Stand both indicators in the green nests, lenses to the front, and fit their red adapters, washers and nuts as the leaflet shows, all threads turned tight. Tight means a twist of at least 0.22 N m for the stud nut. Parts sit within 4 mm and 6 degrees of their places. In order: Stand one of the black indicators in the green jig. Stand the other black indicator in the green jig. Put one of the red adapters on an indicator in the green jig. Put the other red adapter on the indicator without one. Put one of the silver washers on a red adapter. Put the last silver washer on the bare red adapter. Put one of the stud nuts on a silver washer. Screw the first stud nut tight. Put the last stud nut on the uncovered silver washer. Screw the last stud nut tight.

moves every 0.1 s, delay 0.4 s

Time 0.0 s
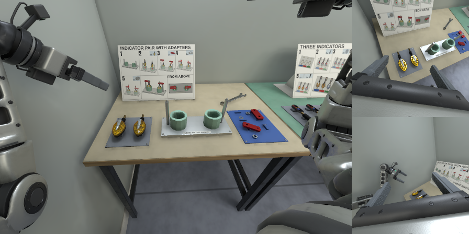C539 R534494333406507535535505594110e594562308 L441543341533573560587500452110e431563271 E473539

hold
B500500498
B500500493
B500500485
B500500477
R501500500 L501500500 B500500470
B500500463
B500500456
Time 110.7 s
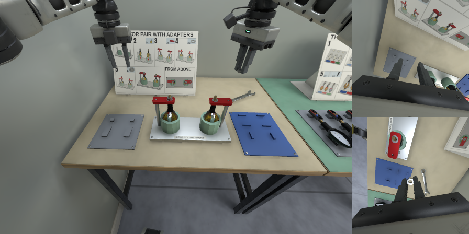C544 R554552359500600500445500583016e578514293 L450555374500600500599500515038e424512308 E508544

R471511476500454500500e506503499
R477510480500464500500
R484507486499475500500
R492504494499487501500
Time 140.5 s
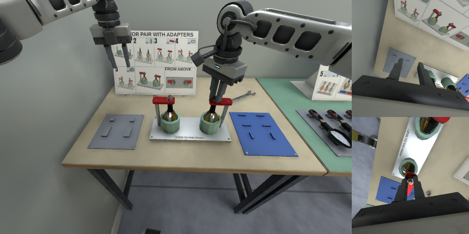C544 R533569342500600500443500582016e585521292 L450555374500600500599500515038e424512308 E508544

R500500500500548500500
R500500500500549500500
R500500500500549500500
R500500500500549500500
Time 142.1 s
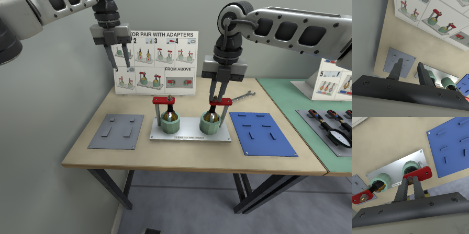C544 R533569342499600500598501479016e585518291 L450555374500600500599500515038e424512308 E508544

R500500500500529500500
R500500500500511500500
hold
hold
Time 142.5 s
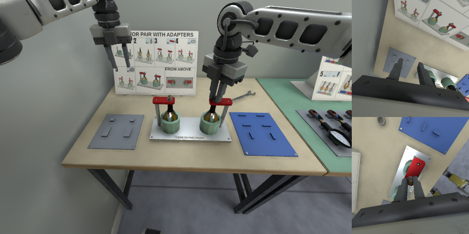C544 R533569342500600500551500414016e585516291 L450555374500600500599500515038e424512308 E508544

R501500500500501500512
hold
R500500500
hold
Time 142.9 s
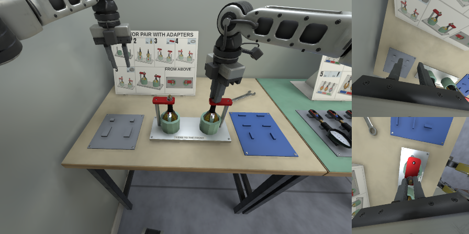C544 R533569342500600500536500407016e585516291 L450555374500600500599500515038e424512308 E508544

R500498500
R500489500
R502478500502500500500
R511471498510500500500
R521469497518501500500
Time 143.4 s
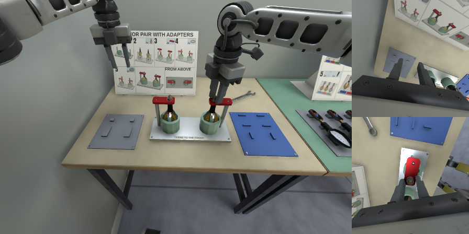C544 R534569342500600500536500407028e585516291 L450555374500600500599500515038e424512308 E508544

R529471496525501500500
R531474494528500499500
R531479493529500499500
R529485493529500500500
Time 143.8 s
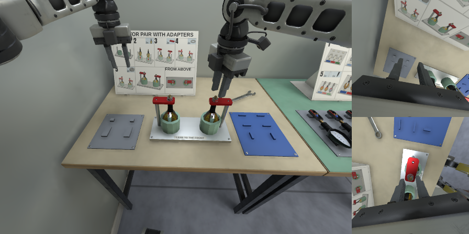C544 R536561342500600507536507407028e588512288 L450555374500600500599500515038e424512308 E508544

R524490493525499500500
R518492494519499500500e523507471
R509496496511500500500
hold
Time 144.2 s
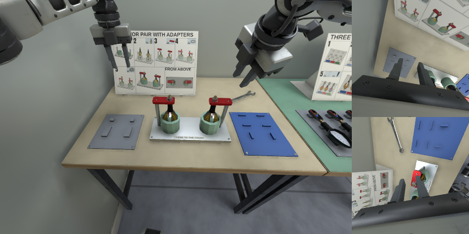C544 R549549339501588547535544417028e608508273 L450555374500600500599500515038e424512308 E508544

hold
hold
hold
hold
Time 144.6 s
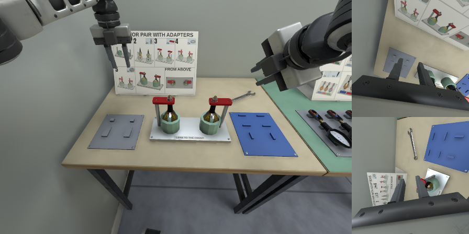C544 R557545337500571571535566434028e618512261 L450555374500600500599500515038e424512308 E508544

hold
hold
hold
hold
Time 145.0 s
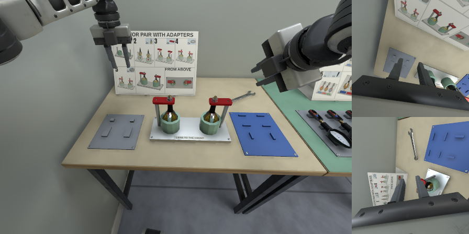C544 R557546337500571571535566434028e618512261 L450556374500600500599500515038e424512308 E508544

hold
hold
hold
hold
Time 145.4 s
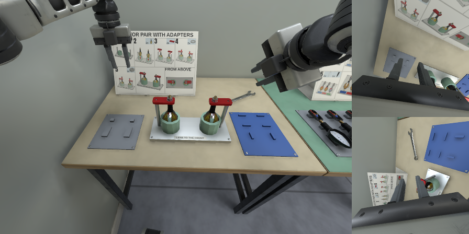C544 R557546337500571571535566434028e618512261 L450556374500600500599500515038e424512308 E508544

hold
hold
hold
hold
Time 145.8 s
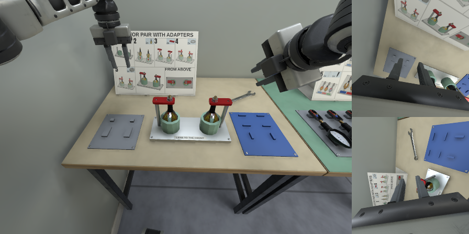C544 R557546337500571571535566434028e618512261 L450556374500600500599500515038e424512308 E508544

done
